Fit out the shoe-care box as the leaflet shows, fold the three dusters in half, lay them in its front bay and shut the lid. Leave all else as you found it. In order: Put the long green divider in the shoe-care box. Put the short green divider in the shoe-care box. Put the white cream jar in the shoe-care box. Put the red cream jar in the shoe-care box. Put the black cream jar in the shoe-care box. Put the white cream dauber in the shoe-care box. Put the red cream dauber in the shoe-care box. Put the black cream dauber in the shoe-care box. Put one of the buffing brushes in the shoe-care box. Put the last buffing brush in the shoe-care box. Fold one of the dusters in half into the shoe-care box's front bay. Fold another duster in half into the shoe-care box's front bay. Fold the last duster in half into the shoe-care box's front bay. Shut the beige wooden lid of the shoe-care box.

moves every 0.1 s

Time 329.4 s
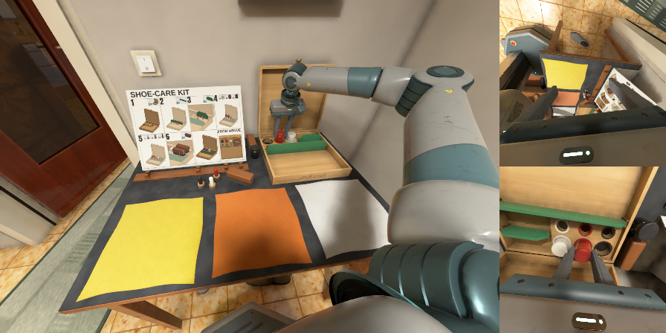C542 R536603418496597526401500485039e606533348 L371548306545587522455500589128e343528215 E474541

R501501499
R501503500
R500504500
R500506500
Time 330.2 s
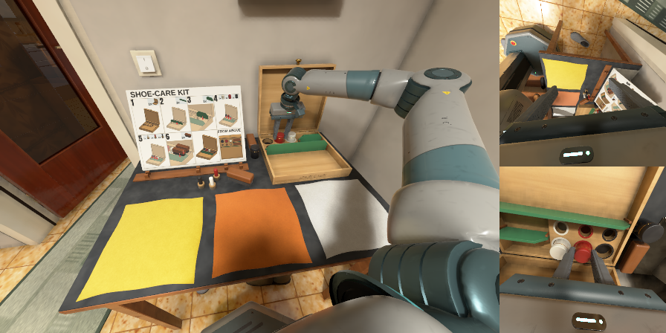C542 R536606419496597526401500485039e606534349 L371548306545587522455500589128e343528215 E474541

hold
hold
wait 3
R500499499
R500499499500500500510
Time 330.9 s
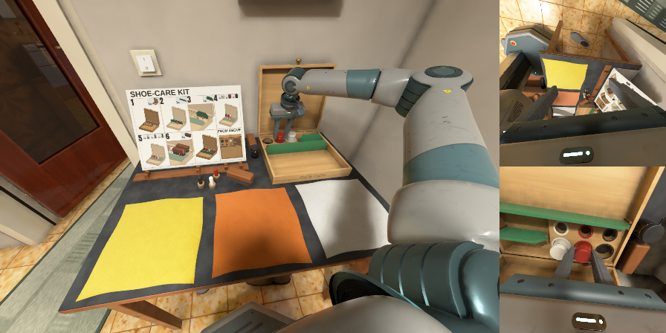C542 R536606419496596526401500485042e606533349 L371548306545587522455500589128e343528215 E474541

R500498499500500500505
hold
R500494499
R500490499
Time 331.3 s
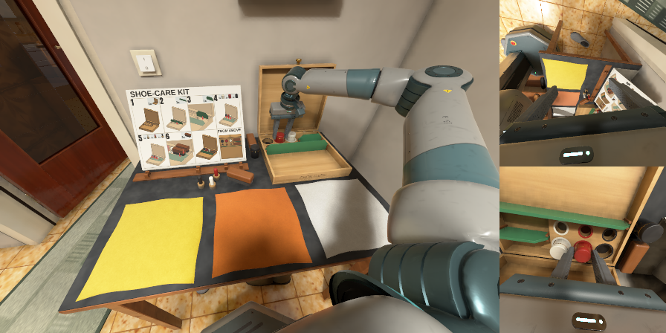C542 R536605418496597526401500485044e606533349 L371548306545587522455500589128e343528215 E474541

R501482498
R501476498
R501476498
R500481498
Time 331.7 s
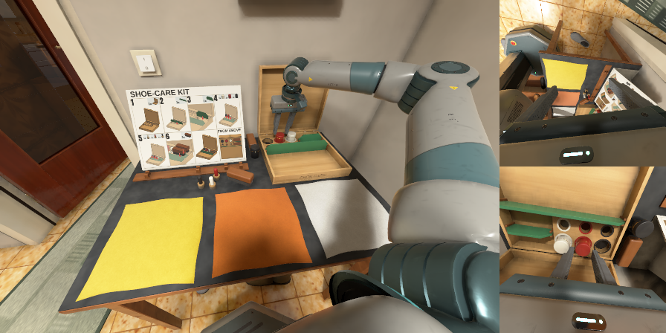C542 R536598418496596526401500485044e606531348 L371548306545587522455500589128e343528215 E474541

R500489498
hold
hold
hold
hold
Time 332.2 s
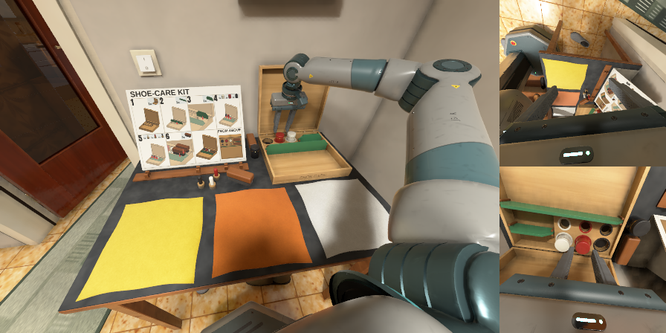C542 R536596418496597526401500485044e606530348 L371548306545587522455500589128e343528215 E474541

R497498496
R493496492500500500503
R485492485
R477489478500500500504
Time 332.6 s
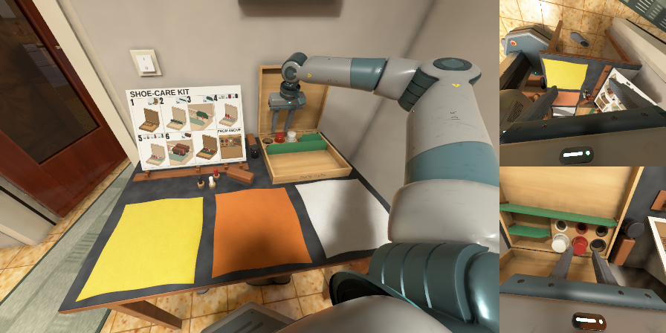C542 R533595415496596526401500485048e606530348 L371548306545587522455500589128e343528215 E474541

R469489473e486488504
R465492471e482487506
R462496471
R461498472
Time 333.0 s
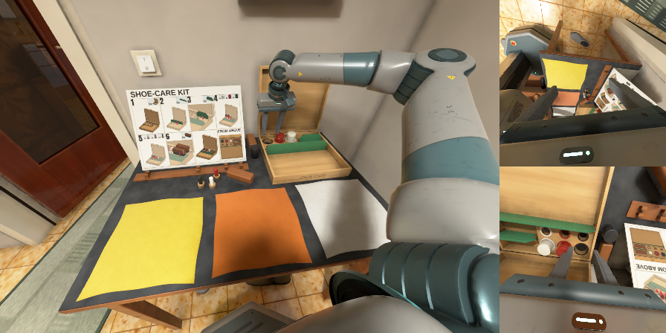C542 R521593406496596526401500485048e601526349 L371548306545587522455500589128e343528215 E474541

R461500472
R463502473
R469508477
R477515483
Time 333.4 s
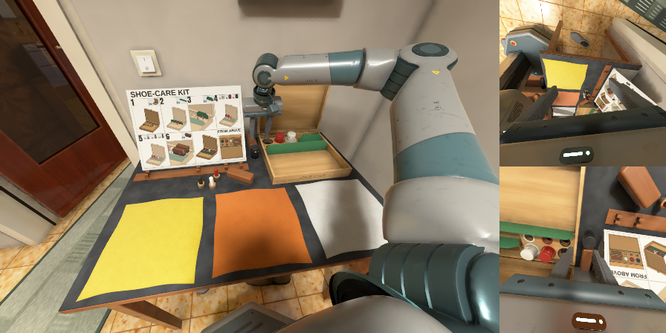C542 R510594398497596526401500485048e593524352 L371548306545587522455500589128e343528215 E474541

R486518490e488503506
R494516495
R498509498
R500504499
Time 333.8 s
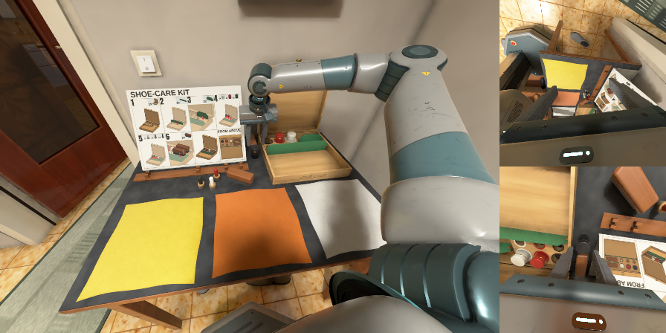C542 R507599396496597526401500485048e591525354 L372548306545587522455500589128e343528215 E474541

hold
R501500499
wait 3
R501501499
R500503499500500500497
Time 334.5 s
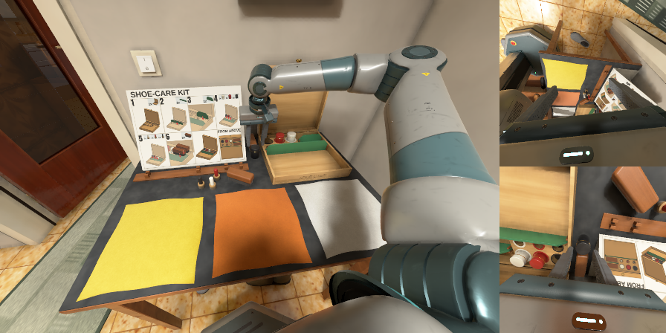C542 R507600396496597526401500485048e591525354 L371548306545587522455500589128e343528215 E474541

R500507499
R500511500
R501514500
R501514499
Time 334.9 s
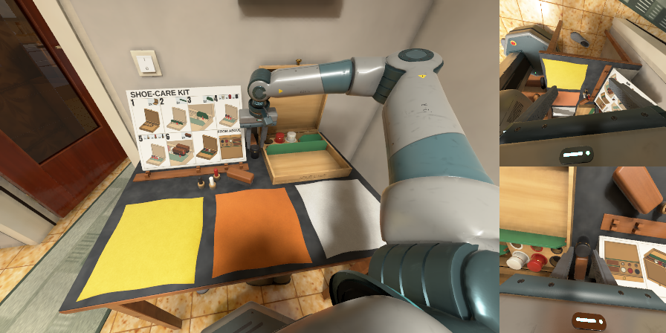C542 R507603396496597526401500485045e590527354 L371548306545587522455500589128e343528215 E474541

R501511499
R501508499
hold
hold
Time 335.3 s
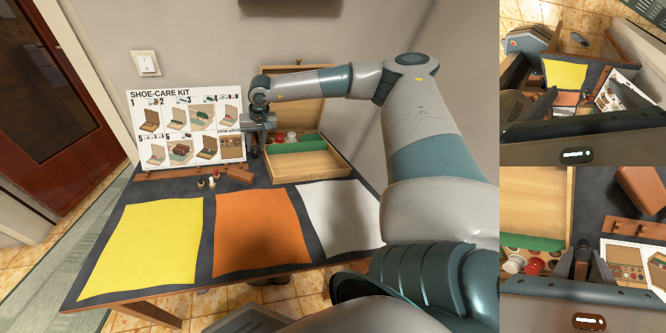C542 R507607396496597526401500485045e590528355 L372548306545587522455500589128e343528215 E474541

hold
R500499499500500500480
hold
hold
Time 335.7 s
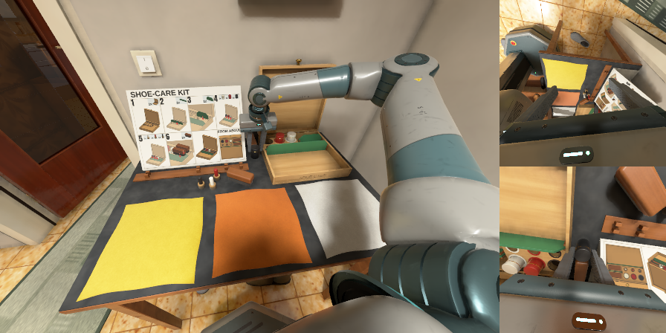C542 R507607396496597526401500485039e590528355 L371548306545587522455500589128e343528215 E474541

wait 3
R501495499
R501489499
R501478498
R502469498
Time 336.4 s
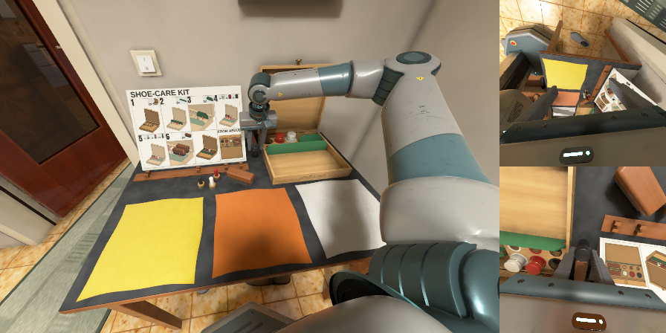C542 R507604395496597526401500485039e591527354 L372548306545587522455500589128e343528215 E474541

R505462499e503482493
R509460501
R516466507
R523474512
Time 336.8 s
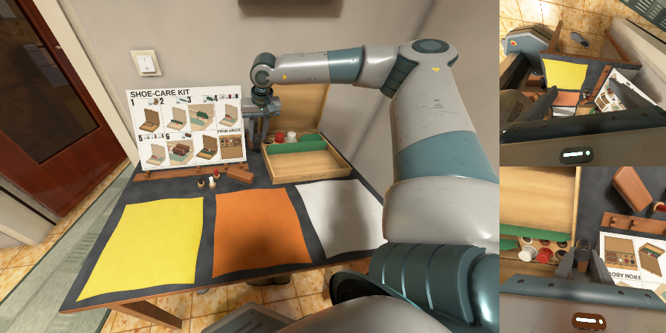C542 R509592396496597526401500485039e593522352 L372548306545587522455500589128e343528215 E474541

R530484518
R533492521
R530497526
R523500531
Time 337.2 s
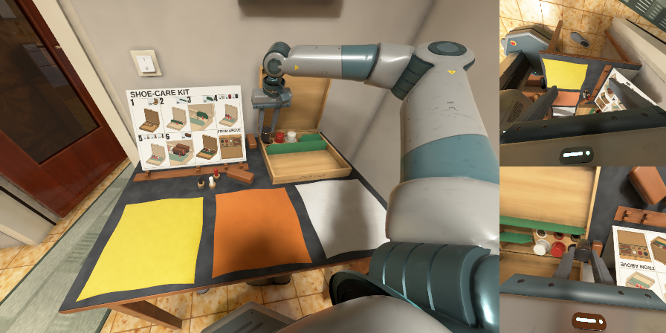C542 R519588403496597525401500485039e599523349 L371548306545587522455500589128e343528215 E474541

R514504534
R507508535
R502516527e488507508
R501522517e492508506
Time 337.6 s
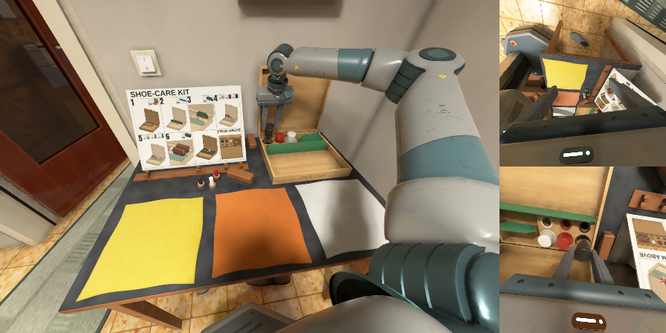C542 R522591414496597525401500485039e597526351 L371548306545587522455500589128e343528215 E474541

R501523507
R500518502
R500510500
R500505499
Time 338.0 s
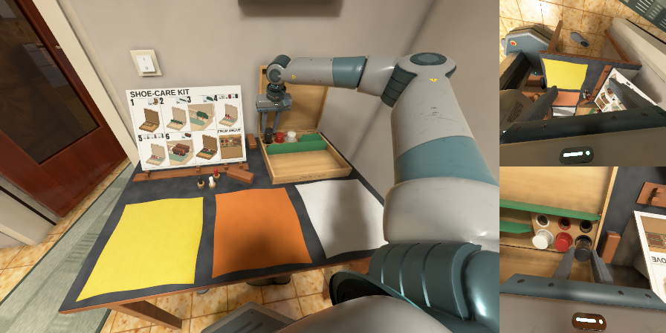C542 R522597416496597526401500485039e596528352 L371548306545587522455500589128e343528215 E474541

hold
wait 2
R501499499
R501500499
R501501499
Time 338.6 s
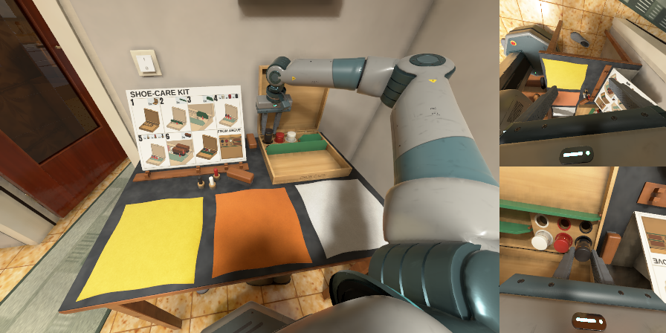C542 R522598416496597526401500485039e596528352 L371548306545587522455500589128e343528215 E474541

hold
R501501499
R500502499
R500504499
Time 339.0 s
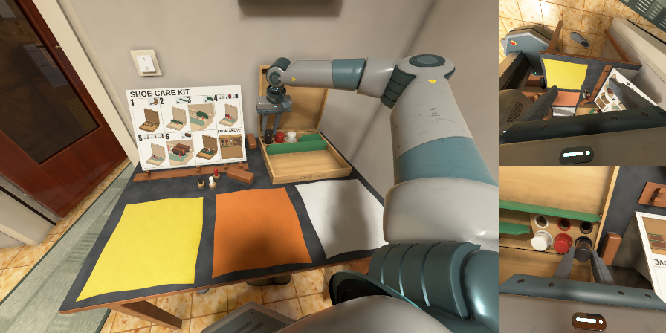C542 R522599416496597526401500485039e597529352 L371548306545587522455500589128e343528215 E474541

R500506499
R501506499
R501504499
hold
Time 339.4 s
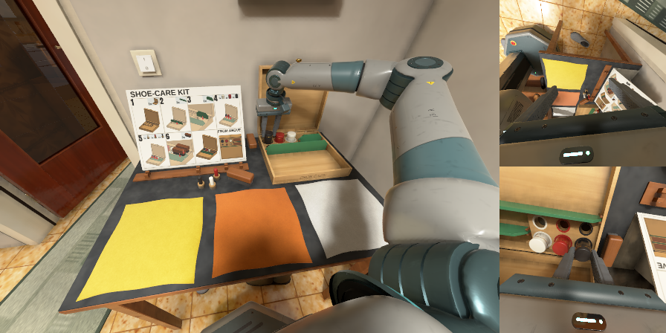C542 R522601416496597526401500485039e597530352 L371548306545587522455500589128e343528215 E474541

hold
hold
R500500500
R500501500
R500503499
